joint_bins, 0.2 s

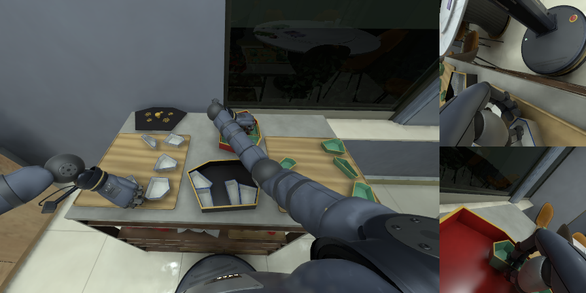R joints 48 2 -22 55 -40 -108 90, 644 -306 837, 1 -32 -95, 2 -95 32, 0, tips 15 40 124, 23 53 125, 6 54 125, -10 42 56, -22 41 51. L joints 78 63 -98 112 105 -58 -107, 433 207 833, 41 -13 -90, 72 65 24, 13, tips 16 -33 124, 24 -61 125, 7 -61 125, -10 -40 66, -22 -40 60. Torso joints 661. Base. Head -16 49. Camera 126 -21 1370, 63 -18 -75, -27 -96 0

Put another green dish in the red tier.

128 127 128 126 128 129 129 0 128 128 128 128 128 128 128 128 128 128 128 128 128 128 128 126 127 128 126 128 129 127 36 128 128 128 128 128 128 128 128 128 128 128 128 128 128 128 128 128 128 128 128 128
